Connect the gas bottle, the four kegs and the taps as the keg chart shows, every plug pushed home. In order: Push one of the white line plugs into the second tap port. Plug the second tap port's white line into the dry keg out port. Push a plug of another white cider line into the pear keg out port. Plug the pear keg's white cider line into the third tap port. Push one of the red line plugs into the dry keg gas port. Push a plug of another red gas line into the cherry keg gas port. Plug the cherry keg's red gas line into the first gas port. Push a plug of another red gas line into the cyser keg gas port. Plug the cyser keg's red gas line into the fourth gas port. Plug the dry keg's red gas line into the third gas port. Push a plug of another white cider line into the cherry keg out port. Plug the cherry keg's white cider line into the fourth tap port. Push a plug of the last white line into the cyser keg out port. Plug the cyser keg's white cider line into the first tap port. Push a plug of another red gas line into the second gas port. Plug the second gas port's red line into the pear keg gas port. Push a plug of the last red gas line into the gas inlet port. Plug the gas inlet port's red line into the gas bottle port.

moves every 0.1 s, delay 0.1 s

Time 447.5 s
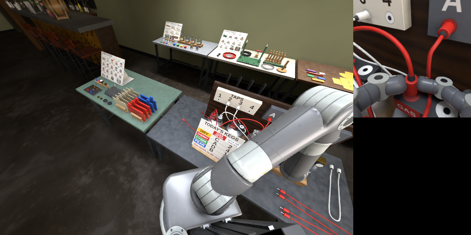C551 R638667354503529596599509494011t500481657i530594676m500515661r470594676e596558301

R500504499
R500506499
R500508499
R500509499
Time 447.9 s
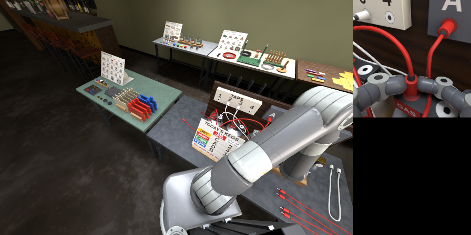C551 R638667354503529596599509494011t500481657i530594676m500515661r470594676e596558302

R500510499
R500511499
R500511499
hold
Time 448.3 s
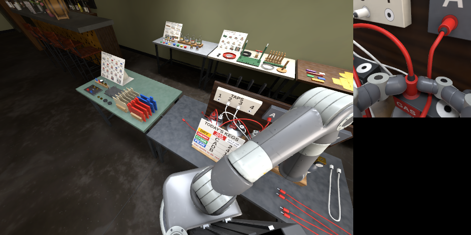C551 R638668354503529596599508494011t500481657i530594676m500515661r470594676e597559302

R500504498
R500501498
R500500499
hold
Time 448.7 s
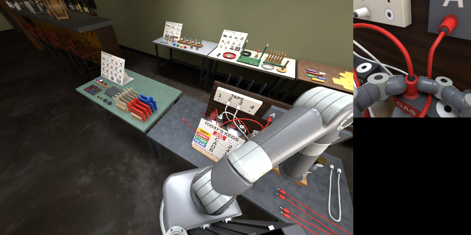C551 R638668354503529596599509494011t500481657i530594676m500515661r470594676e597559302

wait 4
R500500499
R500499499500500500500t500512493i500505498m500480487r500505498
R500498499t500503497i500515492m500493494r500516491
R501497499t500494500i500525485m500506499r500527483
Rt500492500m500509499r500523484
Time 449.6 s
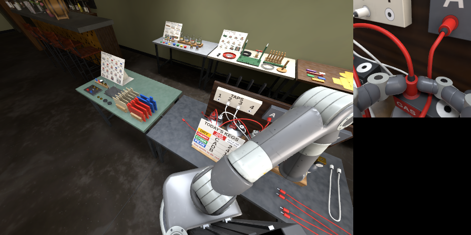C551 R638668354503529596600508495012t500481658i530599674m500515661r470600674e596558301

R500497499t500497501i500515490m500506501r500520484
R500497498t500491501i500509493m500514501r500513489
R500496496t500494501m500513501r500510491
R500490492m500513500
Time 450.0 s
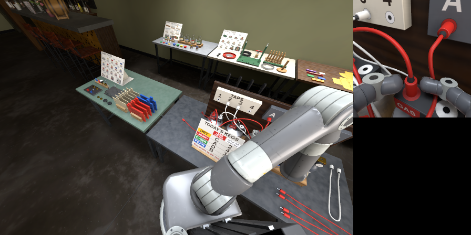C551 R638667353503529596599508494024t500475658i530622659m500522660r470626655e596557301

R500483490t500498500r500501499
R500477488m500504500r500499501
R500473486m500499501r500498502
R500466482m500495501r500498503
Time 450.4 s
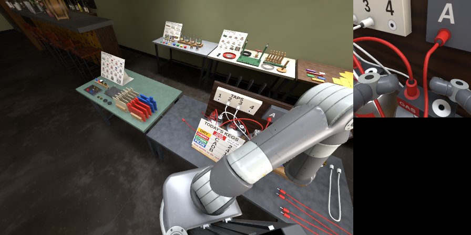C551 R638660349503529596599509494042t500470658i530625657m500534660r470630652e592552297

R499458478m500494500r500497503
R497451475499496500500r500497503
R494448474498491500500r500497503
R487449477497484500500
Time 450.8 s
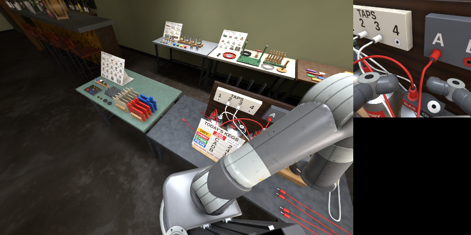C551 R637639338500530595600508497037t500469658i530625657m500529660r470625656e578538286

R479453483496478500500
R470462492495472499500
R463473500494467498500
R460484508494465497500
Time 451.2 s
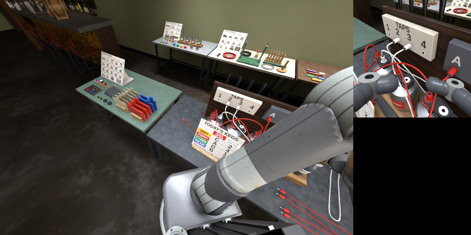C551 R627622332474536590597508524036t500469658i530625657m500529660r470625657e571533281

R459493513496465496500
R459500517498466495500
R460503520498466494500
R461505523499466493500
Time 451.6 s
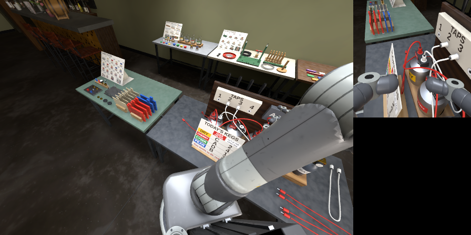C551 R607618337434546560569505572036t500469658i530625657m500529660r470625657e570533284

R462507524500466492500
R464507523500466491500
R465507522500467491500
R467507523500468490500
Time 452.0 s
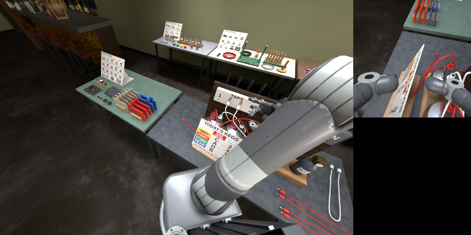C551 R590621346420556521525499597036t500469658i530625657m500529660r470625657e569535292

R468508524500468490500
R469509525500468490500
R469509526500468490500
R470510527500468490500
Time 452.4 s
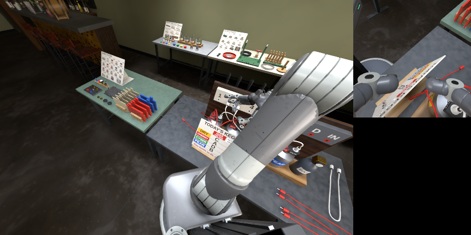C551 R578625355426566487482499598036t500469658i530625657m500529660r470625657e566537300

R470511528499468489500
R470513529498469489500
R470515531498469490500
R470517533498469490500
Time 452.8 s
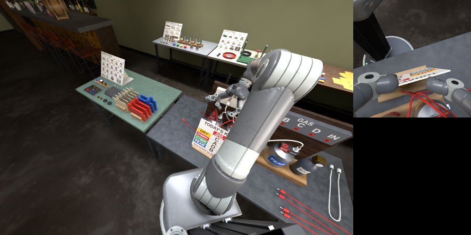C551 R566630366453576455438508578036t500469658i530625657m500529660r470625657e562541313

R469519536497468489500
R468522539496468489500
R468525542496469490500
R470528544496470490500
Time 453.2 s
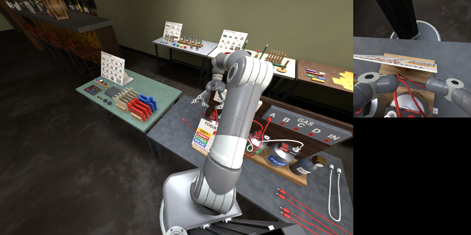C551 R554638382492577437411523539036t500469658i530625657m500529660r470625657e552553333

R471530544496471490500
R473533544497472490500
R477535544498473491500
R482539542498474491500
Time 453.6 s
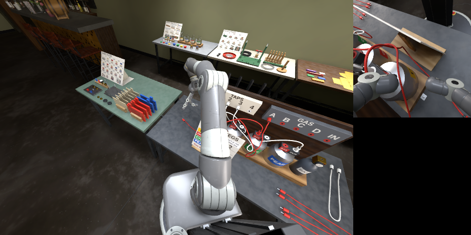C551 R541653404535570438408538492036t500469658i530625657m500529660r470625657e526580354

R488543540499475490500
R499547534500477489500
R510549526502479490500
R521547514503483492500
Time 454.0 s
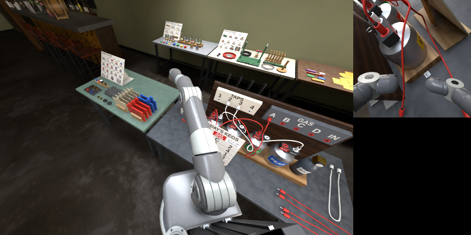C551 R537669419561563452421549463036t500469658i530625657m500529660r470625657e515599359

R528541503503488495500e516496502
R527530496502494498500e521493502
R521519494502498500500
R512509496
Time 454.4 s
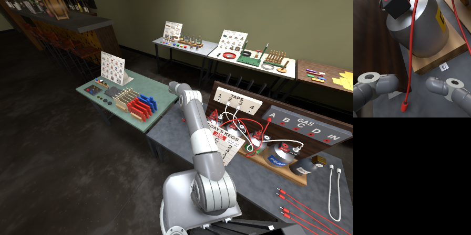C551 R547687422574557465434557451036t500469658i530625657m500529660r470625657e518603360

hold
hold
hold
hold
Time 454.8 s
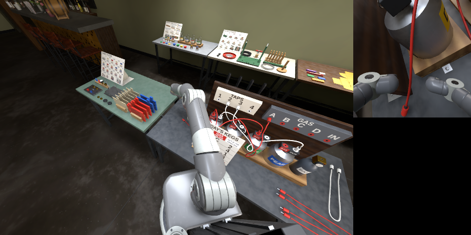C551 R550689421574558467434557452036t500469658i530625657m500529660r470625657e520601360

hold
R501500500
hold
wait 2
R510508496t500500499m500498499
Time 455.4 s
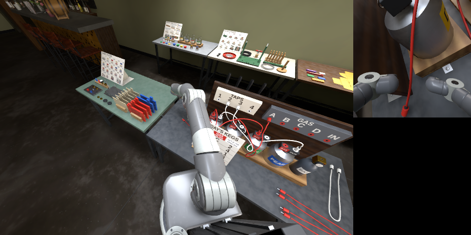C551 R550689421574558467434557452036t500469658i530625657m500529660r470625657e520601361

R519515492t500504498i500498502m500493497r500497502
R524518491t500501499i500499500m500498499r500499500
R522516492t500505498i500497502m500493498r500498502
R517513493t500500501i500501499m500500501r500502498
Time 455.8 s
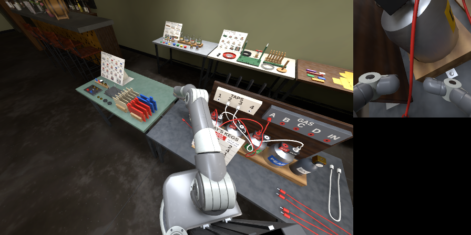C551 R557694419574558466434557452030t500471657i530623658m500524658r470622659e525601361

R512510495t500503499i500501499m500495499r500497503
R510508496t500500501i500506494m500503502r500500499
R509507496i500505496
R506504497t500499501r500505496
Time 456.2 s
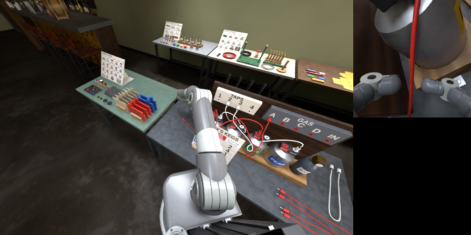C551 R563699416574558466434557452026t500473657i530619662m500522658r470619662e529601361

hold
R500500500i500504496
Rt500505500i500503497m500496500r500504496
Rt500506500
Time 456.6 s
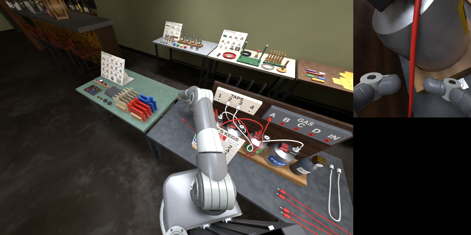C551 R565701415574558467434557452030t500473658i530622659m500525660r470622660e530601361

Rt500505500m500495500
Rt500503500m500495500r500503497
Rt500502500m500496500
Rt500502500m500495500
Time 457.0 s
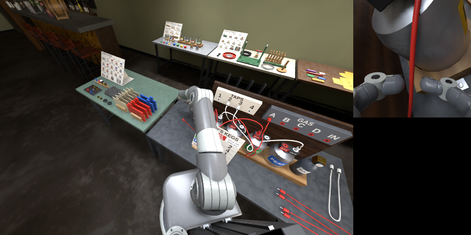C551 R565701415574558467434557452019t500478658i530622660m500519660r470621661e530601361

Rt500503500m500496500
Rt500504500m500496500
Rt500504500m500495500
Rt500504500
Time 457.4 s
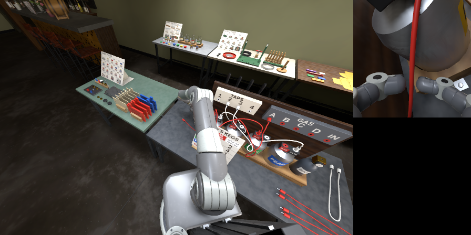C551 R565701415574558467434557452012t500480658i530622660m500515660r470621661e530601361

Rt500504500m500495501
Rt500504499m500495500
Rt500505499m500495500
Rt500505499m500494499
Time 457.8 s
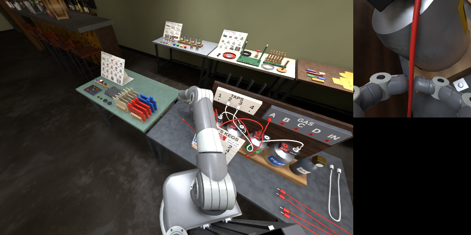C551 R565701415574558467434557452003t500484659i530622660m500510660r470621661e530601361

Rt500501499m500499499
Rt500506496i500501499m500490494r500502498
Rt500512492i500498502m500482488r500499501
Rt500516490i500494505m500476484r500495504
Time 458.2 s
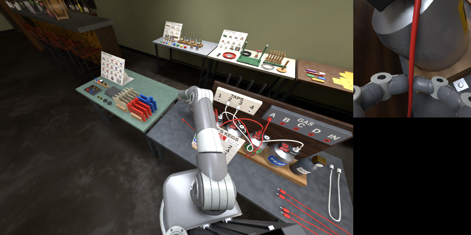C551 R565701415574558467434557452002t500485659i530621660m500510660r470620661e530601361

Ri500492506r500493505
Rt500515491i500492506r500492506
Ri500493505r500492506
Ri500493505r500492505
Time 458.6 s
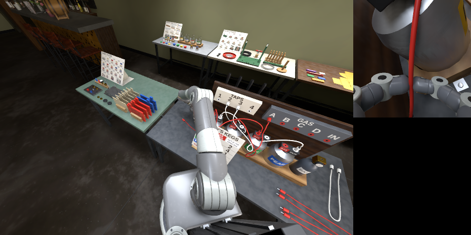C551 R565701415574558467434557452000t500486658i530613666m500509659r470613666e530601361

Ri500494504r500495503
Rr500498501
Ri500499501r500496502
R499500500500500501500i500499500
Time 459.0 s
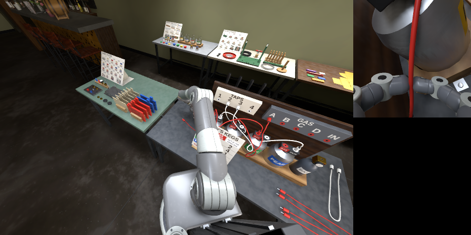C551 R565701415574558467434557452000t500486658i530606671m500509659r470606671e530601361

R491499499504500508500r500495503
R483498498507501516500r500496502e529470492
R479497498509501520500i500496502r500496502
R479499499509501520500i500494503r500498501
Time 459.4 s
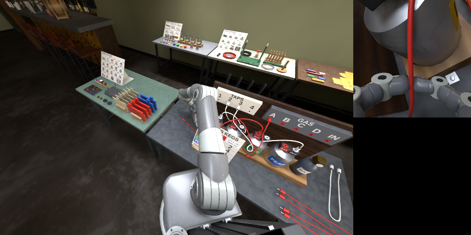C551 R560701415564571471425550456000t500486657i530605672m500509659r470601674e540592358

R480503498509501520500r500498501
R483508497508501519500i500495502r500498501
R485511496508502518500i500496502
R485512496508502518500i500496502
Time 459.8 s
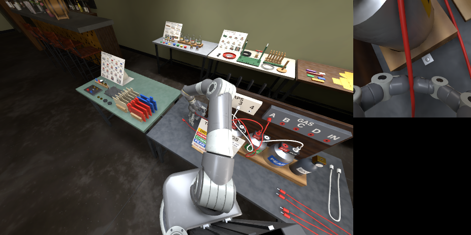C551 R551703414542589481413533462000t500486657i530598675m500509659r470598675e553584353

R484511496508501518500i500497501r500499500
R485511496508501518500
R489513498506501515500r500499500e533505489
R493516499505500511500r500498501e526510493
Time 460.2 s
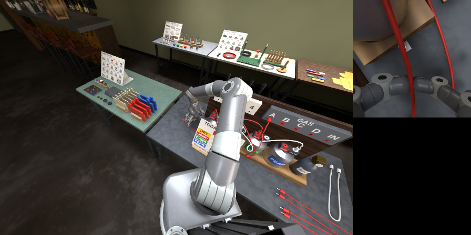C551 R544708413521597490407516467000t500486657i530594676m500509659r470597676e564582348

R495518499504500509500
R495517498504500508500
R495517498504500508500
R495515499503500508500t500514492m500477486
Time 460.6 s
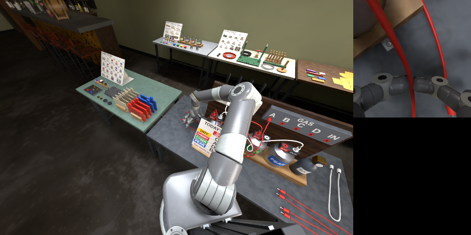C551 R541715413507600496405506468000t500486657i530594676m500509659r470595676e573586346

R497510499502501505500t500507495i500508496m500486491r500508496
Rt500494499i500517491m500504498r500520488
Rt500485501i500525484m500518500r500521487
Rt500483502i500517489m500521502r500516489
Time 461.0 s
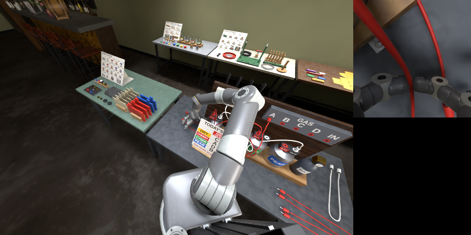C551 R540719412500600500405500469002t500485657i530601673m500509659r470602673e577589345

Rt500486502i500514490m500517502r500513490
R500500500t500494501i500508494m500507501r500510492
Rt500498500i500505495
hold
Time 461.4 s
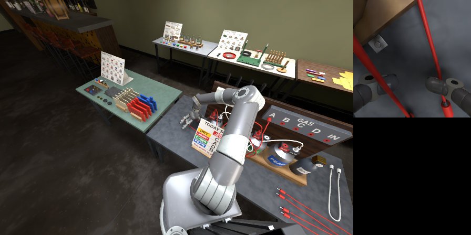C551 R540719412500600500405500469037t500469658i530623659m500529660r470622659e577589345

Ri500503497
Ri500503497
R500496500i500503497
R499491500i500503497
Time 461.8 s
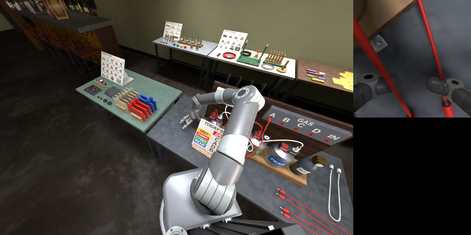C551 R540719412500600500405500469037t500469658i530621660m500529660r470624657e577589345

R496484502i500503497
R492478506i500503497
R490476515
R490478524i500503497e490501506
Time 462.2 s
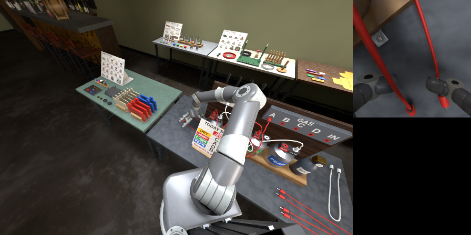C551 R538713414500600500405500469037t500469658i530618662m500529660r470624657e576585344

R492483529i500503497
R494488528
R496494517
R498498506i500506495
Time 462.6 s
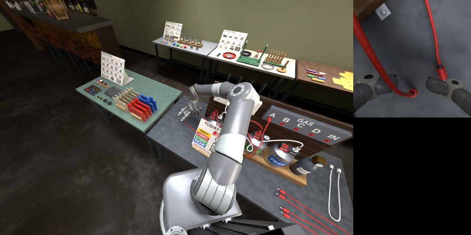C551 R534705425500600500405500469037t500469658i530616665m500529660r470625657e571587348

Ri500506495
hold
Ri500505496
Ri500505496
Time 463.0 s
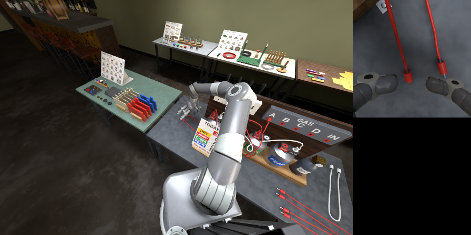C551 R534705427500600500405500469037t500469658i530618663m500529660r470625657e570587348

Ri500505496
Ri500504496
hold
Ri500503497
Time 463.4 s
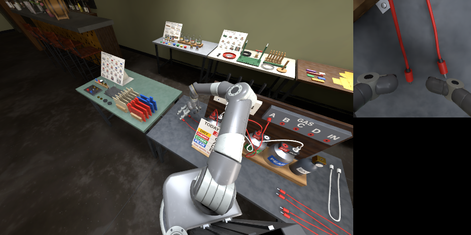C551 R534705427500600500405500469037t500469658i530622659m500529660r470625657e570587348

Ri500503497
R500501500500498500500t500501500m500499500
R501502502501496500500t500505498i500502498m500493497r500497503
R503506504501492501500t500502500i500504496m500499500r500501500
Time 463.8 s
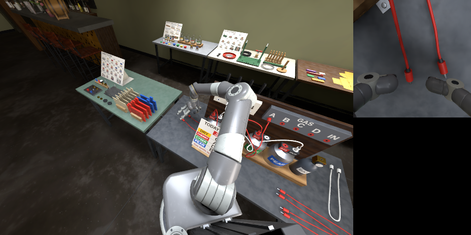C551 R534705427500600500405500467037t500469658i530621660m500529660r470625657e570588348

R504513506502487501500t500505498i500502498m500492497r500497503
R504518506503487501500t500500501i500505496m500500502r500501499
R502518505502492500500t500501500i500504496m500497500
R500513504t500505498i500501499m500492497r500498502
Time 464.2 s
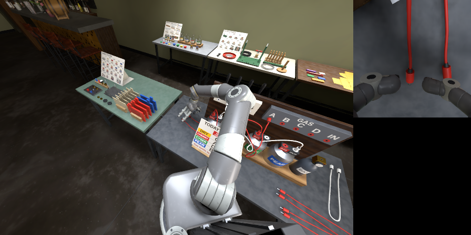C551 R536711429498600503413500452028t500473657i530620661m500523659r470623659e571593350

Rt500501500i500505496m500501500r500502498
R500501500500500500500i500505496
Ri500505496
Ri500503497r500504497
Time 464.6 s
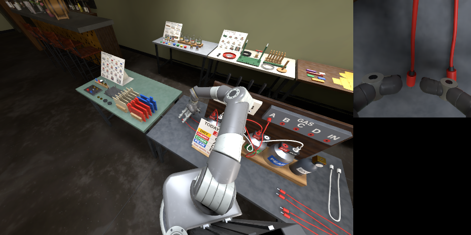C551 R536713430499600503413500450026t500474657i530623659m500523659r470622660e571594350

R499502501m500501501
R498508503500501500500i500502498r500502498
R497513505499502500500
R496514506i500504496
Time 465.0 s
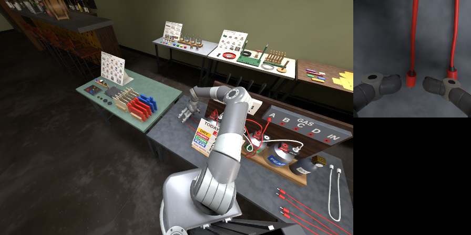C551 R535715431499600503413500451028t500474658i530622660m500525660r470625657e570595351

R496513506499501499500e494514505
R496513505
R496513505
R498513504i500503497
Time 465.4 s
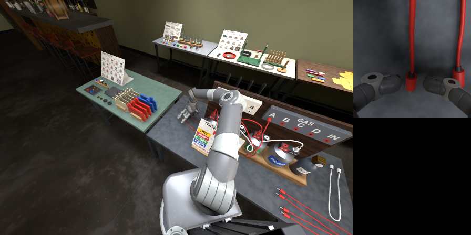C551 R533721433499600501412500453028t500473658i530622659m500525660r470625657e567602354

R499510503
R499506501i500503497
R499503500
hold
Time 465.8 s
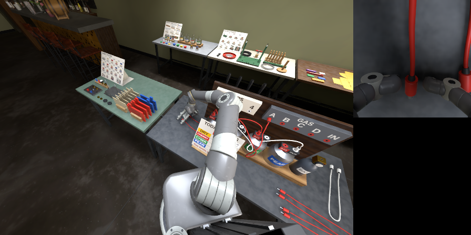C551 R533725434499600501412500453028t500473658i530621660m500525660r470625657e565606355

hold
Rt500502500m500498500
Rt500505500m500495500
hold
Rm500495500
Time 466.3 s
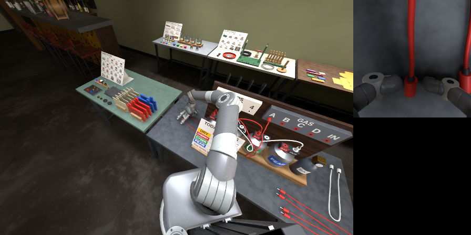C551 R533726434500600501412500453023t500476658i530621660m500522660r470625657e565606355

Rt500503500m500495500
Rt500503500m500495500
Rt500503500m500495500
Rt500500499m500498499
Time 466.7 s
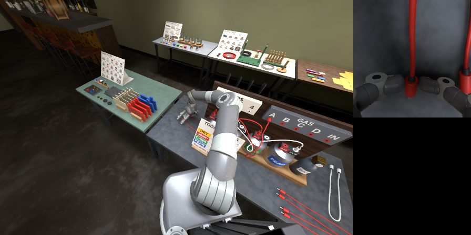C551 R533726434499600501412500453015t500479658i530621660m500517660r470625657e565606355

Rt500505497i500501499m500489494r500495504
Rt500510493i500497502m500482488r500493506
Rt500513492i500494505m500479486r500493506
Ri500493505m500480488r500492506
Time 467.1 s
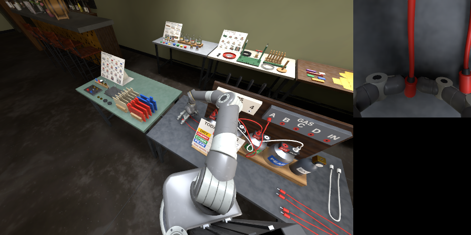C551 R533726434500600501412500453012t500480657i530617664m500515659r470620661e565606355

Rt500514494i500495504m500479489r500492506
Ri500495504r500492506
Ri500493505r500492505
Rt500513493i500495503m500479487r500492505
